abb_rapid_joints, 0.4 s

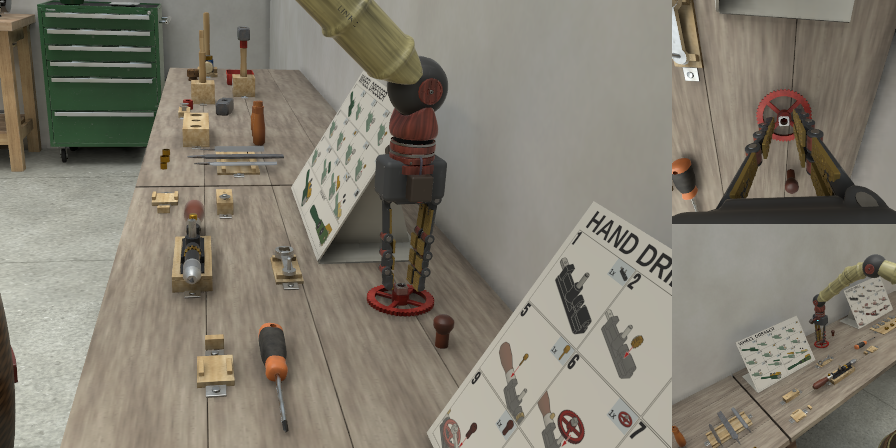R joints 10 41 25 65 0 49 95, 731 -124 827, 0 0 -100, 96 -26 0, 31. Torso joints 196. Base. Camera 132 -909 1255, 49 80 -34, 86 -51 4
MoveAbsJ [10.0,41.1,24.7,65.4,-0.1,48.6,95.2], vmax, fine, tool0;
g_MoveTo 30.9;
Set_torso [195.9];
Set_base [0.0,0.0,0.0];

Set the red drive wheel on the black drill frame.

MoveAbsJ [10.0,41.7,24.9,65.2,-0.1,48.0,95.3], vmax, fine, tool0;
g_MoveTo 0.0;
Set_base [-0.1,-0.1,0.0];
